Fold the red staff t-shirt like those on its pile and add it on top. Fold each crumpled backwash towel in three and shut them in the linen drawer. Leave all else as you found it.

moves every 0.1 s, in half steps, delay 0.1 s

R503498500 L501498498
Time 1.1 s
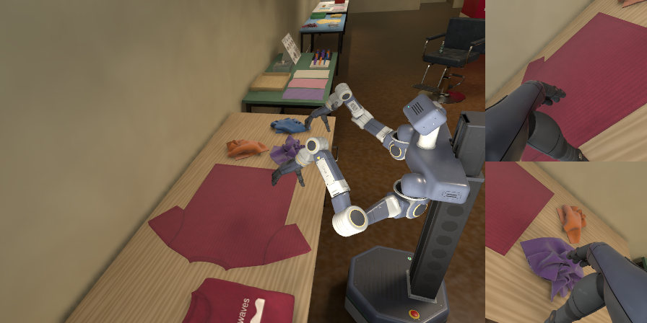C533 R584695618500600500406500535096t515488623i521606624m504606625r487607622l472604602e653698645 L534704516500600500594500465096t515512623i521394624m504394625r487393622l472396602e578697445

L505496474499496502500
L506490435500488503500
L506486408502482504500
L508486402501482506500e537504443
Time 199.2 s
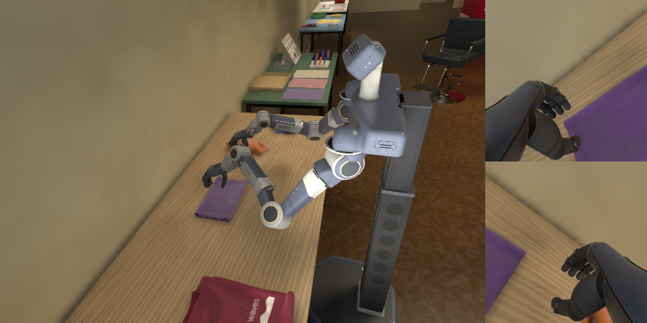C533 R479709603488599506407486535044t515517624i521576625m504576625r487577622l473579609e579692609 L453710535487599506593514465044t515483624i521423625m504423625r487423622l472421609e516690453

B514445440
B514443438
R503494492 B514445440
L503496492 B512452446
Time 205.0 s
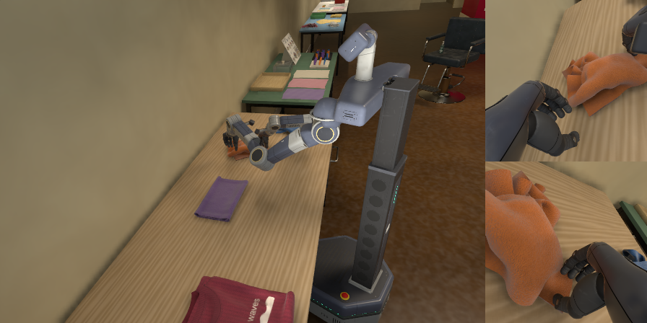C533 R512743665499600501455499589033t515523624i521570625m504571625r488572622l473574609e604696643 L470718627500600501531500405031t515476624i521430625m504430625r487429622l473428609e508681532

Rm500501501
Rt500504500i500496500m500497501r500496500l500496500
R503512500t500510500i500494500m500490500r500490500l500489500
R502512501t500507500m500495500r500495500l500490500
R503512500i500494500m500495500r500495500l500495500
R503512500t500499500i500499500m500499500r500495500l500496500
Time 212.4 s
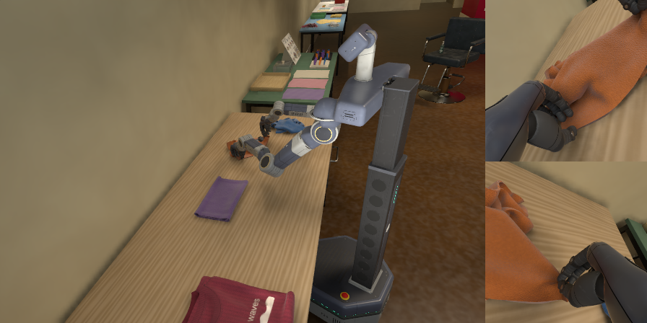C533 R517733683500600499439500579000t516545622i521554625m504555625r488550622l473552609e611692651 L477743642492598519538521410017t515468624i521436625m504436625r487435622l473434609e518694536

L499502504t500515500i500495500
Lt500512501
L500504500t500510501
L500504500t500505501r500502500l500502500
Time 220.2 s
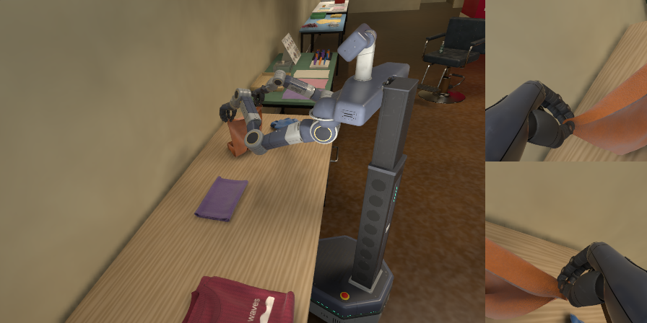C533 R508679687485598514428480567000t517545622i521554625m504555625r488550622l473552609e604672662 L467679641486598516565521426000t515459622i520444625m504445625r488449622l472447609e503666542

R486408502505498506500e477442508 L486408495507492508500e490450507
R486408502507498508500e476446505 L488408493507492508500e494450511
R486408502507496508500 L488410493506492505500e496448512
R486408499507496508500 L489408494506492505500e499448514
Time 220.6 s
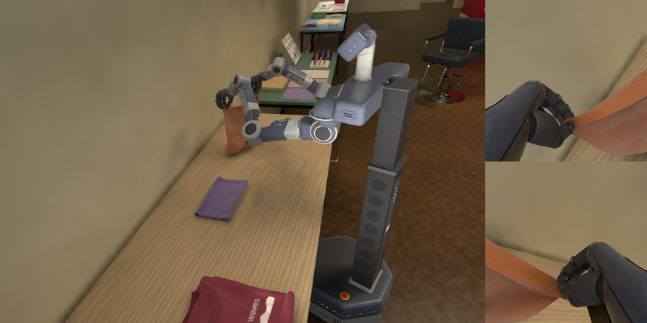C533 R504659688480596518428473564000t517545622i521554625m504555625r488550622l473552609e600660664 L463659641480596519568527432000t515459622i520444625m504444625r488449622l472447609e501655544

R486408499507496508500m501494498 L489408494507492508500
R484408501507496508500 L487408498507494508500
R480406503507498508500 L483406500507494508500
R480406503507500508500r500499500 L483406500507494508500t502486495
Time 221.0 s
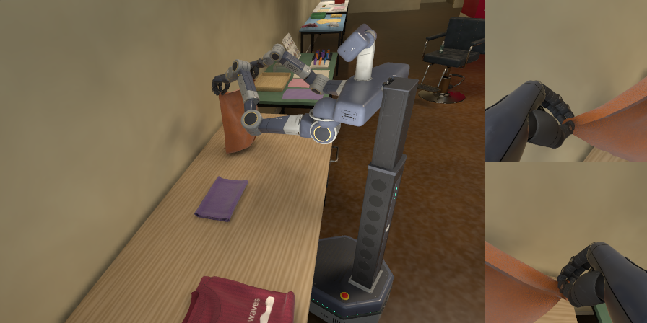C533 R500639688474594521428467560000t517545622i521554625m504555625r488550622l473552609e595648663 L460639640475594522570534437000t515458622i520444625m504444625r488449622l472447609e501644547

R480406503507498508500 L484406501506496509500
R482406504507498508500e478428476 L486406499506496509500e517434520
R483406502507498508500e479424472 L486406499507496508500r500501500l500501500
R483406502507498508500 L484406501507496508500t502485494
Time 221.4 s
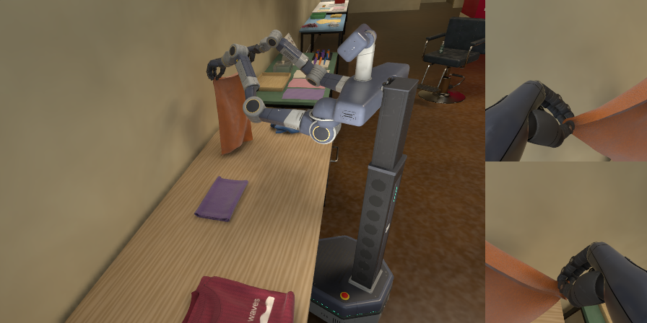C533 R495619690469592525429460558000t517545622i521554625m504555625r488549622l473552609e589633658 L455618641469592525570540441000t515458623i520443625m504444625r488449622l472447609e505630551

R483412502506498509500 L486412499505496506500i500512496
R490444500i499491496 L492446497504498505500
L500482497m500506497
hold
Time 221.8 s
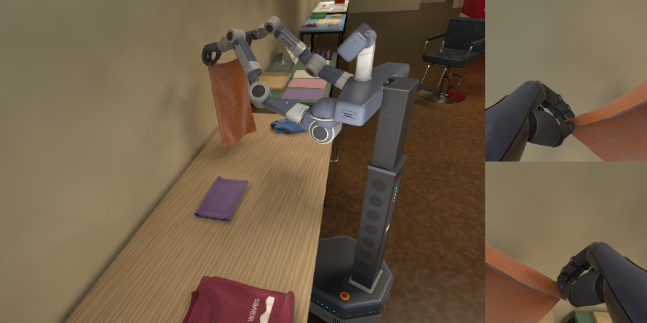C533 R491601691465589527430455555000t517545622i521554625m504555625r488549622l473552609e586620651 L452601641465589528570545444000t516458623i521444626m504444625r488450622l472448609e511618556

hold
hold
Lr500501500
L505498496
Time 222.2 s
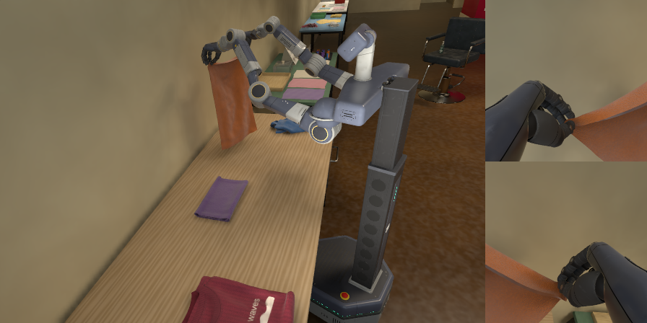C533 R491602691464589528430455555000t517545622i521553625m504555625r488549622l473552609e586620651 L452601642465589528570545444000t516458623i521444626m504445625r488450622l472448609e511618556

R505498496
hold
R504498498
hold
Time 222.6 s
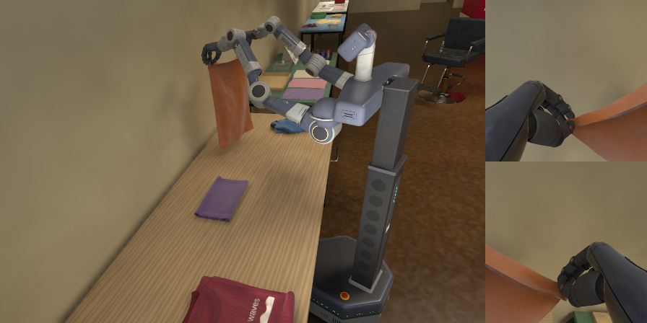C533 R491601691464589528430455555000t517545622i521553625m504555625r488549622l473552609e586620651 L452601641464589528570545444000t516458623i521444626m504445625r488451622l472448609e511618556

hold
hold
hold
Le504506511
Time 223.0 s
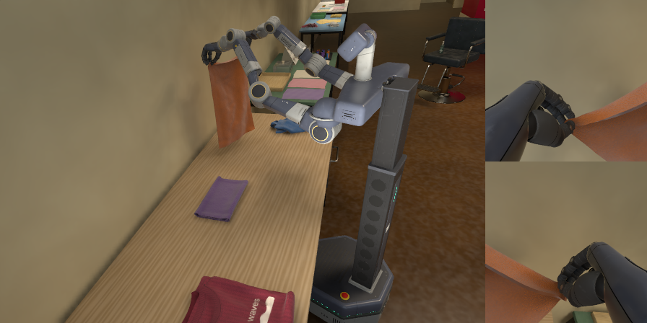C533 R491601691464589528430455555000t517545622i521553625m504555625r488549622l473552609e586620651 L452601641465589528570545444000t516458623i521444626m504445625r488451622l472448609e511618556

Le507512520
Le509516524
L504500498e511516526
Le512514524
